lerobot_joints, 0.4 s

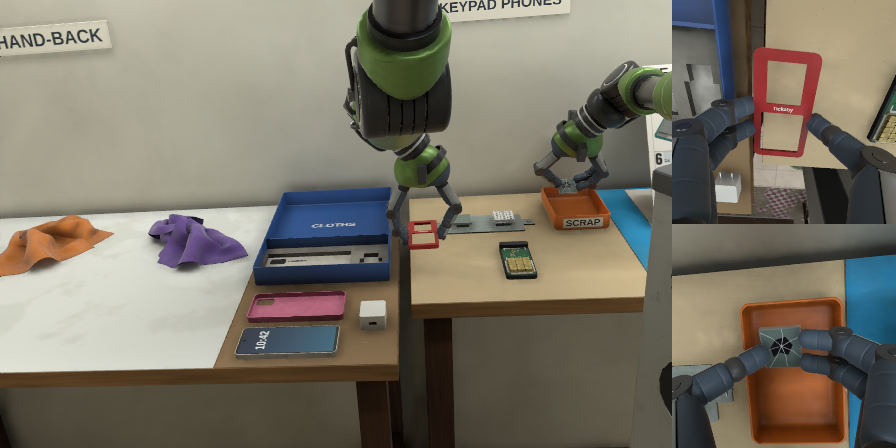R joints 26 12 67 47 -64 69, 591 -392 47, 34 -15 -93, -48 -88 -3, 23, tips 0 -20 130, 12 20 131, -12 20 131. L joints -22 25 54 40 -87 77, 535 -34 66, 0 0 -100, -50 -87 0, 43, tips 0 28 145, 12 -32 147, -12 -32 146. Torso joints 750. Base. Camera -411 524 573, 84 -35 -40, -42 -90 -9
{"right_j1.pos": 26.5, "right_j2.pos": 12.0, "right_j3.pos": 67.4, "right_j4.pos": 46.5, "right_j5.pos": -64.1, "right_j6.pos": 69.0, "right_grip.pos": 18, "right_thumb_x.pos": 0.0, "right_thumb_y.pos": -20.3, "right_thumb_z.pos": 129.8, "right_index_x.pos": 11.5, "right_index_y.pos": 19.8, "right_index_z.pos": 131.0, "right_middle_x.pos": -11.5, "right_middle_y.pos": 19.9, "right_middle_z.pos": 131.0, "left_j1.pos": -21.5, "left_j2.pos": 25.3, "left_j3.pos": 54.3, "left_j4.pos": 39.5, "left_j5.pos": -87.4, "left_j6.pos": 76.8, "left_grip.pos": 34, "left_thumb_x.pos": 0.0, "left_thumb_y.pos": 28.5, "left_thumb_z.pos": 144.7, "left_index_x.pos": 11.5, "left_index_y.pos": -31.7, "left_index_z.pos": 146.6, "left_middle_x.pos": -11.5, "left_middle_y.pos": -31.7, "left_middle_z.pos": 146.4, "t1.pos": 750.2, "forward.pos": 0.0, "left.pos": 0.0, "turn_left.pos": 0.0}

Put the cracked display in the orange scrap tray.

{"right_j1.pos": 26.7, "right_j2.pos": 13.2, "right_j3.pos": 61.7, "right_j4.pos": 48.2, "right_j5.pos": -61.0, "right_j6.pos": 65.4, "right_grip.pos": 6, "right_thumb_x.pos": 0.0, "right_thumb_y.pos": -15.3, "right_thumb_z.pos": 127.4, "right_index_x.pos": 11.5, "right_index_y.pos": 15.8, "right_index_z.pos": 129.2, "right_middle_x.pos": -11.5, "right_middle_y.pos": 15.8, "right_middle_z.pos": 129.2, "left_j1.pos": -21.5, "left_j2.pos": 25.3, "left_j3.pos": 54.3, "left_j4.pos": 39.5, "left_j5.pos": -87.4, "left_j6.pos": 76.8, "left_grip.pos": 23, "left_thumb_x.pos": 0.0, "left_thumb_y.pos": -5.6, "left_thumb_z.pos": 129.7, "left_index_x.pos": 11.5, "left_index_y.pos": 1.2, "left_index_z.pos": 134.7, "left_middle_x.pos": -11.5, "left_middle_y.pos": 0.1, "left_middle_z.pos": 135.5, "t1.pos": 750.2, "forward.pos": 0.0, "left.pos": 0.0, "turn_left.pos": 0.0}
